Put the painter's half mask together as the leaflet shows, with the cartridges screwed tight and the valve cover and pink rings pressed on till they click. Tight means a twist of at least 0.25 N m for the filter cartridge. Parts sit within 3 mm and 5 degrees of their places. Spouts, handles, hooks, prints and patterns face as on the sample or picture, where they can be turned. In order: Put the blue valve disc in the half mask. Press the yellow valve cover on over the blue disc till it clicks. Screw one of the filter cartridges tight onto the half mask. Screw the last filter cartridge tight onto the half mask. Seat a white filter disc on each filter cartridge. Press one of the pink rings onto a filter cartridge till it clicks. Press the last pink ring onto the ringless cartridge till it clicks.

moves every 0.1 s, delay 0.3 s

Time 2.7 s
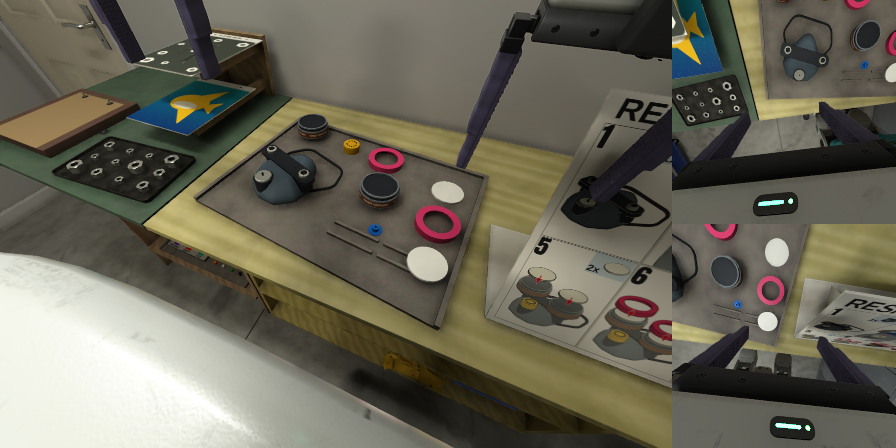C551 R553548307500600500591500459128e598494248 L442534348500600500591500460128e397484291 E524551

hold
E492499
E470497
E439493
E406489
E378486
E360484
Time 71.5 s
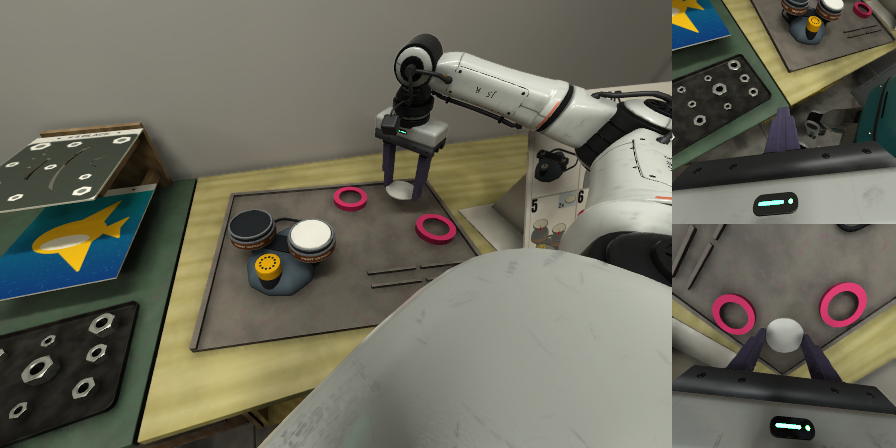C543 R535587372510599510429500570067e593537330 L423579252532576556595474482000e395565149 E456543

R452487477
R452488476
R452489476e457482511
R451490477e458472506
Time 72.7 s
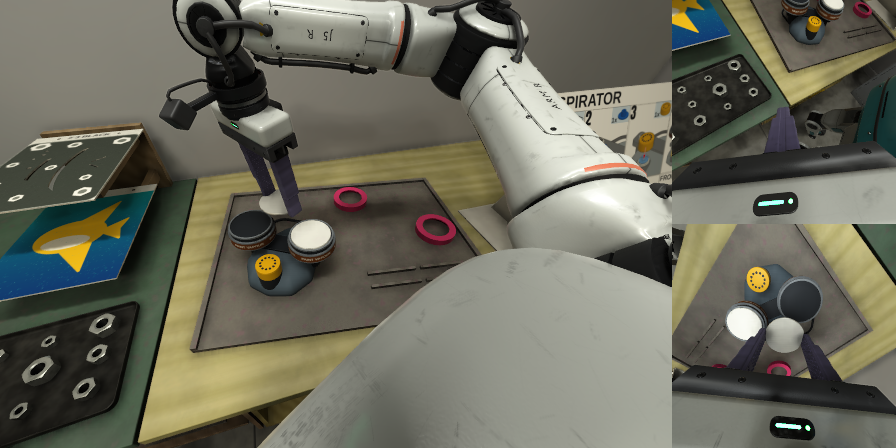C543 R469573340511599510429500570067e534514341 L423579252532576556595474482000e395565149 E456543

R499508499
hold
R500501501
hold
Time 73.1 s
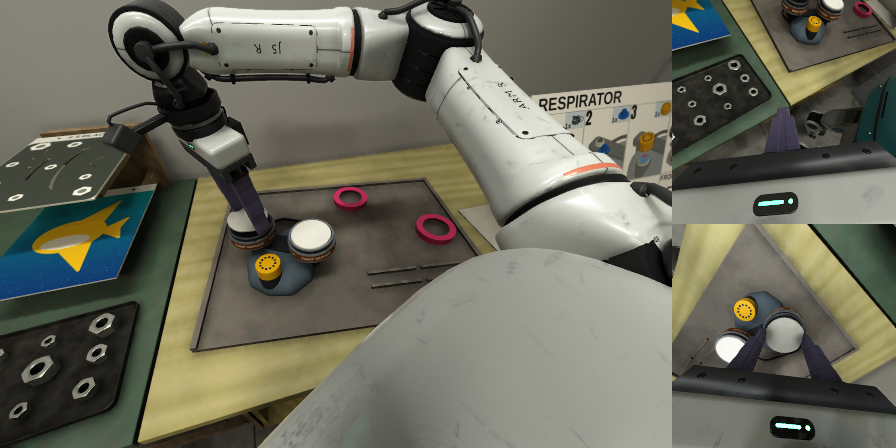C543 R461577336511599510429500570067e528515340 L423579252532576556595474482000e395565149 E456543

hold
R500501500500500500536
hold
hold
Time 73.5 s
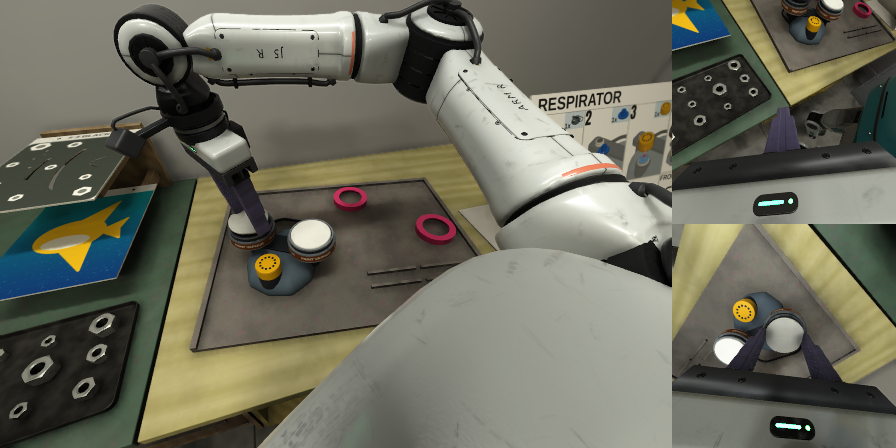C543 R461578336510599510429500570067e528516341 L423579252532576556595474482000e395565149 E456543

R500501500
hold
R500498500
R501491500
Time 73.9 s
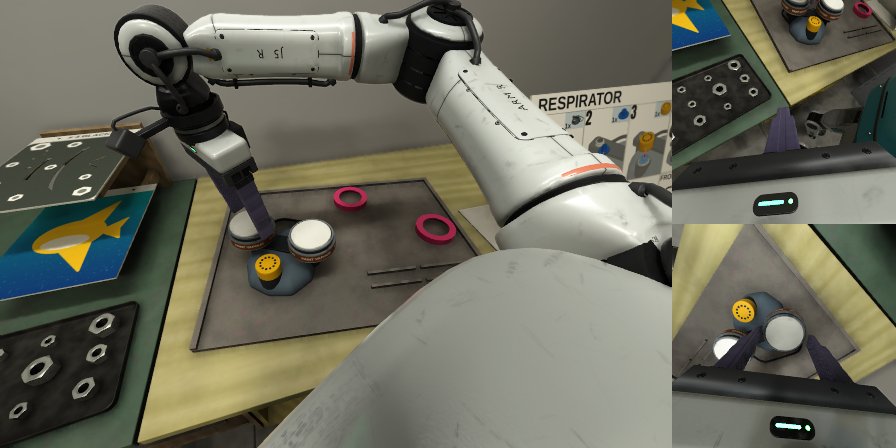C543 R461578336510599510429500570099e528516341 L423579252532576556595474482000e395565149 E456543

R505484501500497500500
R519483503499489500500
R534485506497480499500
R543490508496475498500
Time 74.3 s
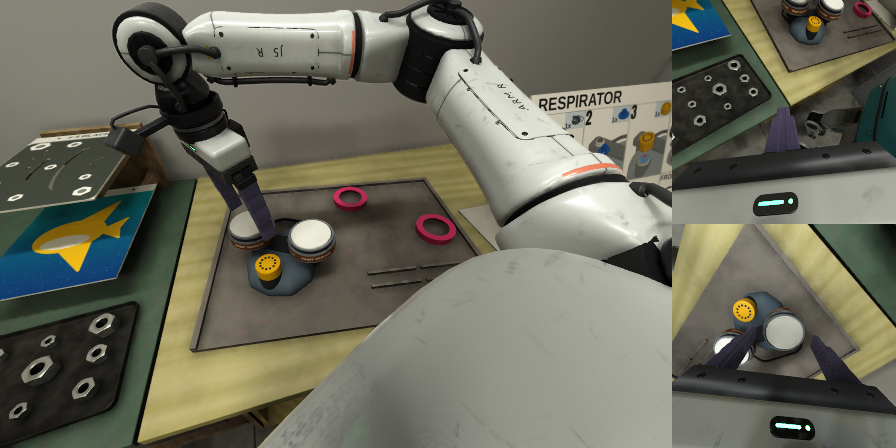C543 R461577336510599510429500570103e528515340 L423579252532576556595474482000e395565149 E456543

R547495509496472498500
R548499509496471499500
R549502508496471499500
R549504508496471498500
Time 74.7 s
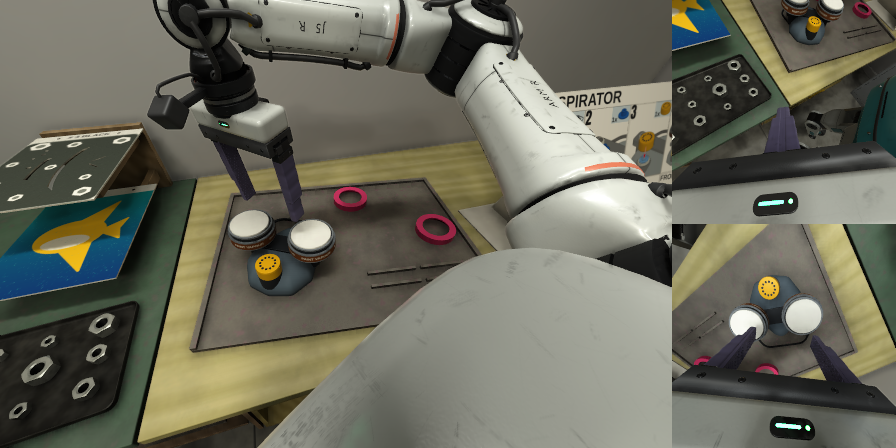C543 R473571339509599509413503549103e541515342 L423579252532576556595474482000e395565149 E456543

R548505509496471498500
R549507509497471499500
R549508508497471500500
R549509508497471499500
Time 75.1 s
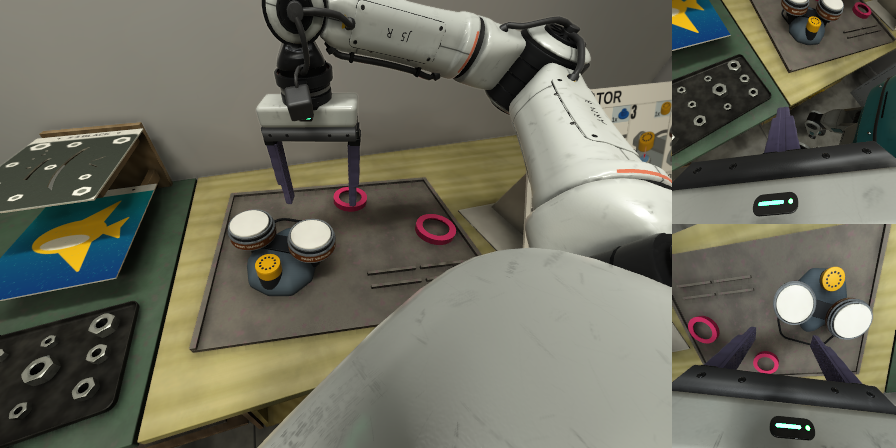C543 R495571342506600507400505507103e564521342 L423579252532576556595474482000e395565149 E456543

R548510509497470499500
R548511509497470500500
R548512508498471500500
R548514508498471500500
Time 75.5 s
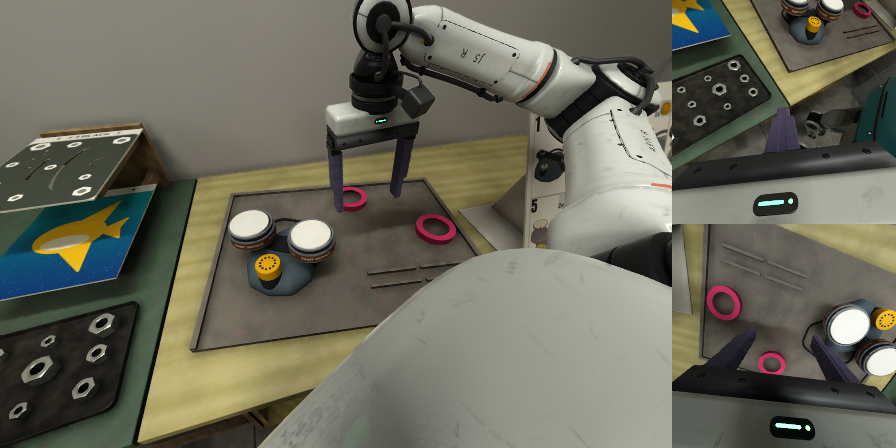C543 R516575346503600504407505463103e585530334 L423579252532576556595474482000e395565149 E456543

R547516509498471500500
R543518508499474500500e523519470
R537519506499477500500e517516475
R524518504499484500500 Le500502502
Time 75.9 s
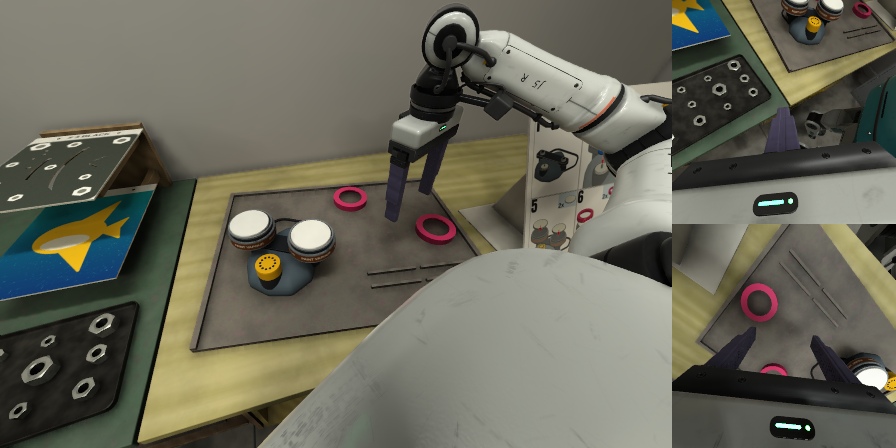C543 R537580349501600502432502427103e602538321 L423579252532576556595474482000e395565149 E456543

R513515502500492500500
R505509502
R501503501500499499500
R500501500
